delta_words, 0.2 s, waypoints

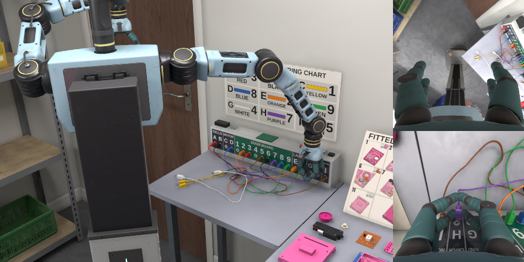R 385 868 1486, -2 100 0, -76 -2 65, 0, tips 18 -5 130, 19 5 131, -19 11 130, -19 -11 130. L -305 406 1702, 0 100 0, 99 0 11, 112, tips 19 66 131, 19 -66 131, -19 -66 131, -19 66 131. Base. Camera 936, -2 40 91, 100 5 0

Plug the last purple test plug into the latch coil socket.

R right 6 down 12 tipright 1t500527481i500461466m500462471r500539470 L right 0 B500500500
